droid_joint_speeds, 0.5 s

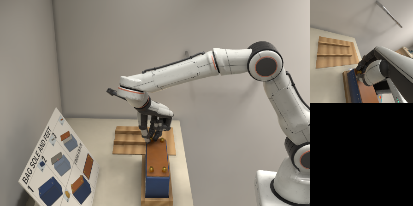R joints -4 27 86 -66 110 95, 601 -86 140, 0 -1 -100, -50 -87 1, 10, tips 20 51 176, 34 82 178, 9 81 177, -14 58 84, -31 58 76. Torso joints 435. Base. Camera 432 1058 862, 12 -89 -45, -99 -16 4

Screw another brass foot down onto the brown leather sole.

[0.05, -0.66, 0.88, 0.18, -1.62, -0.68, 0.89, 0.002, -0.005, 0.000, -0.001, 0.003, 0.000, 0.000, 0.003, 0.000, 0.001, -0.001, 0.011, 0.001, -0.002, 0.009, 0.000, 0.000, 0.000, 0.000]
